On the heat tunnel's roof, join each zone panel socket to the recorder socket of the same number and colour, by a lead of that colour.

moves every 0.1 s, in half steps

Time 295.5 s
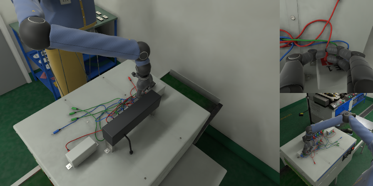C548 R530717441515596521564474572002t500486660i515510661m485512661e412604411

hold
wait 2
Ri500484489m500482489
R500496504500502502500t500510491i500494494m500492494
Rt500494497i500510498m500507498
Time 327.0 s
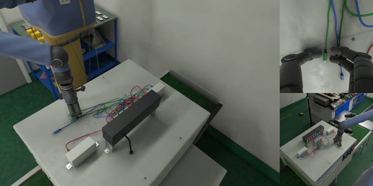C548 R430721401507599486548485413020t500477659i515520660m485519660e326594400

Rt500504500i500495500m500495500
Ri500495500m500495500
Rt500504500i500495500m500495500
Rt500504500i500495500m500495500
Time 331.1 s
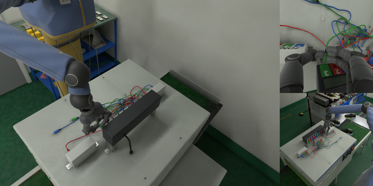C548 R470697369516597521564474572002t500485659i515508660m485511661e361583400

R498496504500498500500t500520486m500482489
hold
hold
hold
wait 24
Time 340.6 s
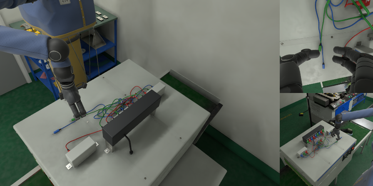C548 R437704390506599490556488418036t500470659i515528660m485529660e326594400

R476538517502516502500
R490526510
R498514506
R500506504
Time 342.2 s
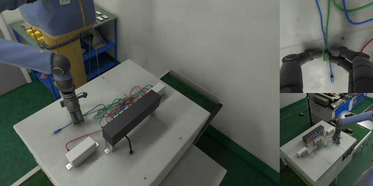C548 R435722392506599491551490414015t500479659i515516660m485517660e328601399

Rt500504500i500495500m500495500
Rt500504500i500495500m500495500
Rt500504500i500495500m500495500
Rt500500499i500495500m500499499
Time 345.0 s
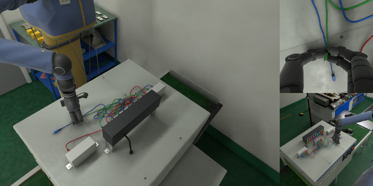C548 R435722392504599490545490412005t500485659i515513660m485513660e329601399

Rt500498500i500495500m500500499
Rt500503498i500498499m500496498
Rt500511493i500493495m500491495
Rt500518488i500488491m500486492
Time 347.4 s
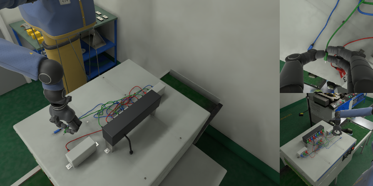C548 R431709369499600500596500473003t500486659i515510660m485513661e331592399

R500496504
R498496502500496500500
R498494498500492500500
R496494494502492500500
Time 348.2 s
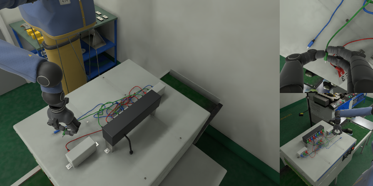C548 R430709366498600501598502482003t500486659i515510660m485513661e332592399

R496496494500492502500
R496496494500492502500
R496496492500490502500
R496496492498490502500
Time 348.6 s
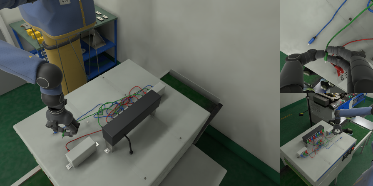C548 R429709364497600501599503489003t500486659i515510660m485513661e333591399

R496496494498492502500
R494496494500492502500
R494496494500492502500
R494496492500490502500
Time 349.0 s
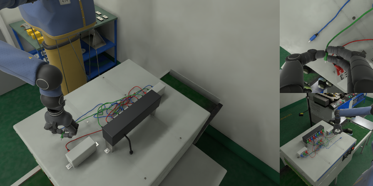C548 R428709362496600501600504494003t500486659i515510660m485513661e334591399

R496496492500490502500
R496496492500492502500
R496496494500492502500
R496496494498492502500
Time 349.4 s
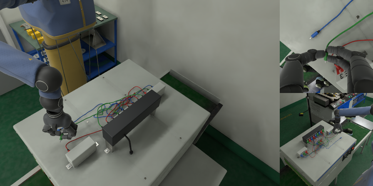C548 R427709359494600500600506502003t500486659i515510660m485513661e335591399

R496496494498490502500
R496496494500490502500
R496496492500492502500
R496496492500492502500
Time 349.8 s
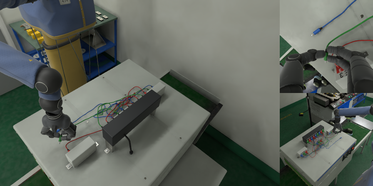C548 R426709357493600500599507508003t500486659i515510660m485513661e336590399

R496498494498490502500
R496496498e510494500
R498496500e510494500
R500494502500500500500e510502498
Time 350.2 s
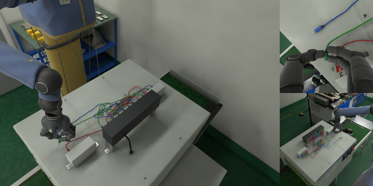C548 R426709356492600499599508511003t500486659i515510660m485513661e337588399

hold
hold
R508502514498486504500
R519504524498470508500
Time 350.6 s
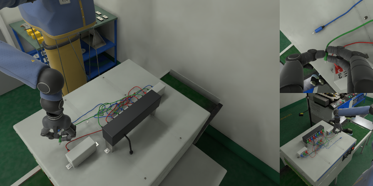C548 R426710357490600498598510518003t500486659i515510660m485513661e338589399

R529508527494448514500
R533512525492432518500e568486500
R534518515488424518500e568484502
R534522503486428516500e560490502
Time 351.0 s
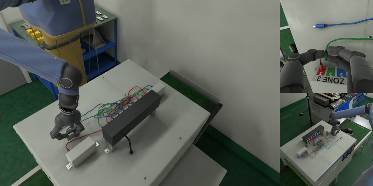C548 R433713360482597485577523560003t500486659i515510660m485513661e351585399

R528522491490452510500
R526518481496478504500
R518510482
R514502490498498500500
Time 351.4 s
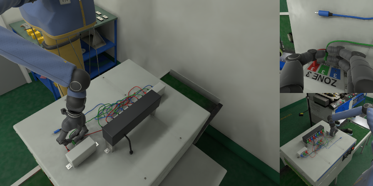C548 R438717356482596480565527570003t500486659i515510660m485513661e359586399

R508498496
hold
hold
R500496504
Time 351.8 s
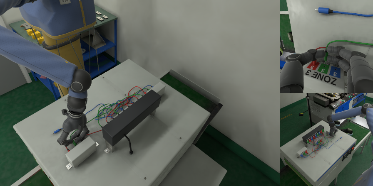C548 R439717356482596479565528571003t500486659i515510660m485513661e360586399

hold
hold
R502496502m500483491
R504496498
R506496496500500498500
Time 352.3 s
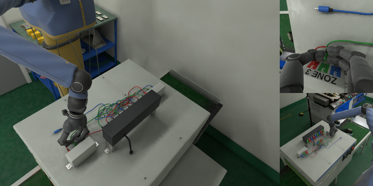C548 R439717355482596479565528571003t500486659i515510660m485513661e360586399

R508496494
R508496494
R508496496
R508496498
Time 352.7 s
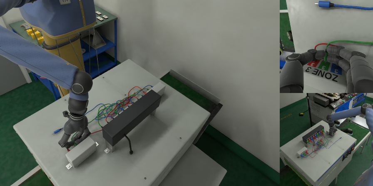C548 R441717353483596479565527571003t500486659i515510660m485513661e361587399

R508496496
R508496496
R508496496
R508496496
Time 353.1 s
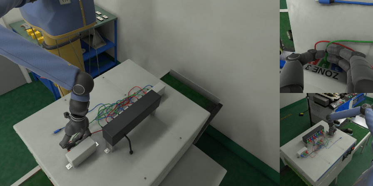C548 R442717352483596479566527570003t500486659i515510660m485513661e363587399

R510496496
R510496496
R510496494
R512496492
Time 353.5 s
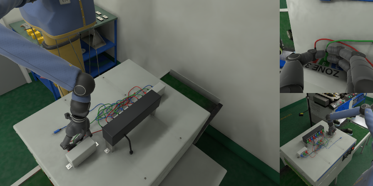C548 R443717350483596479566527570003t500486659i515510660m485513661e365588400

R512496492
R512496494t500520486i500484490m500481489
R512496494
hold
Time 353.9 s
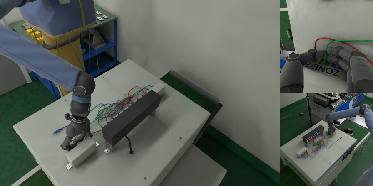C548 R444717350483596479565527571002t500486659i515510661m485513661e366588400

R508494498
R504494500e508496502
R502494502e508496502
R502494504e506502500
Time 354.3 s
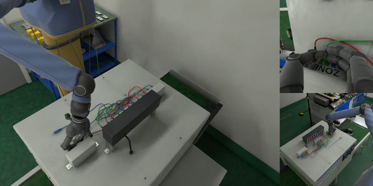C548 R444717350483596479565527571002t500486659i515510661m485512661e366587400

R502494504
hold
R502494504
hold
hold
R500496504
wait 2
R500496504500500500500
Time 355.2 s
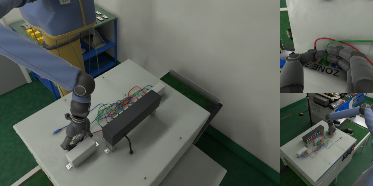C548 R444717350483596479565527571002t500486659i515510661m485512661e365587400

hold
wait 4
Rt500512490i500492493m500489492
R500494504500502502500t500497498i500507498m500504497
Rt500485501i500518500m500514499
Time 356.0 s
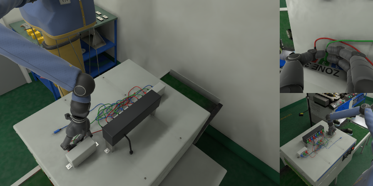C548 R444717350483596479565527571003t500486659i515510660m485512661e365587400

Rt500482502i500519501m500516500
Ri500514501m500517501
Rt500494500i500506500m500513500
Rt500499499i500501500
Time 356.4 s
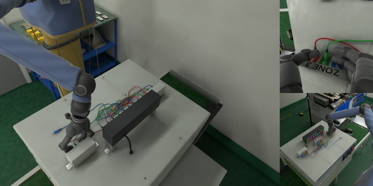C548 R444717350482596479566527570036t500469660i515528660m485528660e366587400

Rm500505500
Rt500501499m500502500
Rm500500501
Rm500499501
Rm500498501
R500496504m500497500
R500492504m500497500
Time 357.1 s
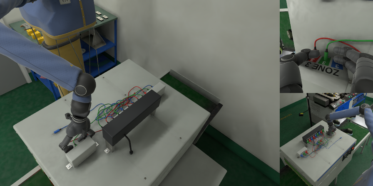C548 R444717350482596479565527570038t500470659i515528660m485532660e366587400

R498480506m500497500
R492464510m500497500
R473448525
R453444539500506498500
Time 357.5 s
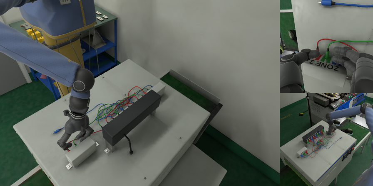C548 R441711352482596479566528570036t500470659i515528660m485529660e361583400

R445456543504534496500e446490499
R449474541508564492500e462506497
R461488533510582490500e476498501
R469496527510588488500e470500501
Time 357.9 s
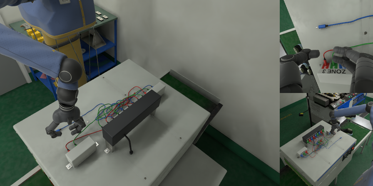C548 R431705360482598489589521542036t500470659i515528660m485529660e350581400

R473496523506590488500e456518497
R469496523504590486500e438530496
R467496525502590486500
R467498527498588484500
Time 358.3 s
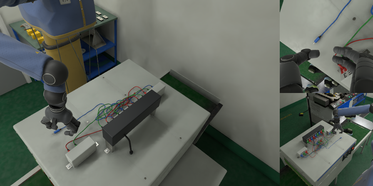C548 R426705364488599501598512487036t500470659i515528660m485529660e337585400

R467500529496584486500
R465506531496580488500e418532508
R469514529496558492500
R473520527496536494500
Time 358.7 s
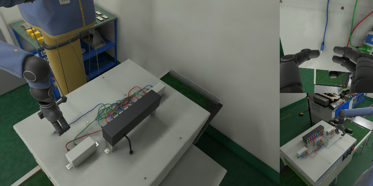C548 R419706369498600502575502434036t500470659i515528660m485529660e320591402

R481524521
R492518510500504498500
R498510504
R500504504
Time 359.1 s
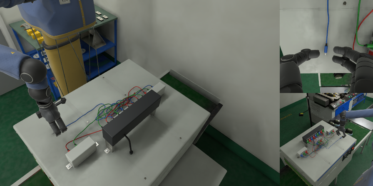C548 R416711372501600501568500426036t500470659i515528660m485529660e316594402

hold
hold
hold
R502508506500502502500t500504500i500495500m500495500
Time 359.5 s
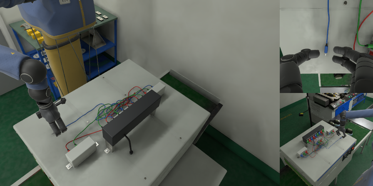C548 R416711372501600501568500426036t500470659i515528660m485529660e315594402

R504522506500504502500
R506530508498504500500t500504500i500495500m500495500
R504530506498504500500t500503500i500495500m500495500
R502528506t500503500i500495500m500495500e514510496
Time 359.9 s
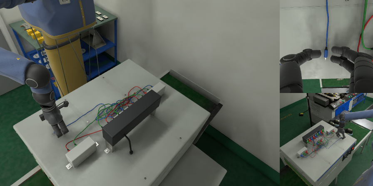C548 R417718373500600500566500425026t500474659i515523660m485523660e318596401

R500522506t500503500i500495500m500495500
R500512504t500504500i500495500m500495500
R500506504t500504500i500495500m500495500
Rt500504500i500495500m500495500
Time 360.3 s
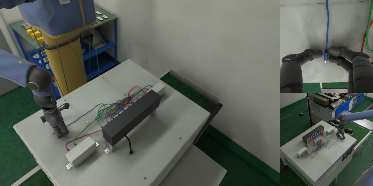C548 R417722373500600500565500424015t500479659i515516660m485516660e319597401

R500498504t500504500i500495500m500495500
Rt500504500i500495500m500495500
Rt500505500i500495500m500495500
Rt500505500i500495500m500495500
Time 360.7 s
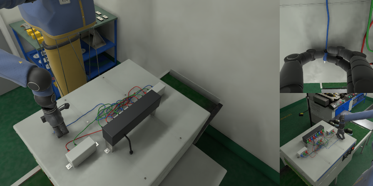C548 R417722373500600500565500424004t500484659i515510660m485511661e319597401

Rt500500499i500499500m500499500
Rt500503497i500498498m500497497
Rt500505497i500496498m500494497
hold
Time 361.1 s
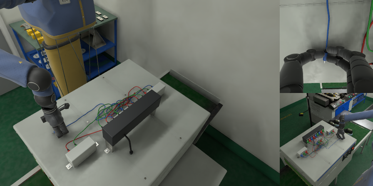C548 R417722373500600500565500424004t500484659i515509660m485511660e319597401

Rt500506497
R500494504t500507497i500496498m500494497
R502478502t500507496
R506460502500492500500i500495497m500493496
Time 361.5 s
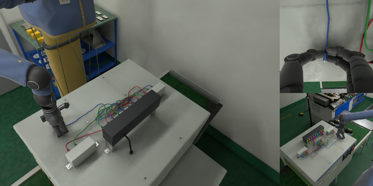C548 R417719373500600500566500425003t500484659i515509660m485511661e319597401

R516446500504462504500
R524440497508432510500t500508496i500494497m500492496e556458495
R538450495508414514500t500509495m500492495e586452492
R544466495506408514500e600460491
